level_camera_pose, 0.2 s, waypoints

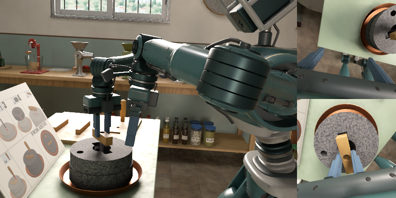R -133 320 882, 1 100 0, 82 0 57, 23. L -28 243 683, -14 99 0, 3 1 100, 110. Base. Camera 473, 1 22 97, 100 -5 0
R467580471501600500582500557023 L493561421486599500503501600110 B500500500

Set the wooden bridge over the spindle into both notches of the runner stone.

R467581471500600500582500557000
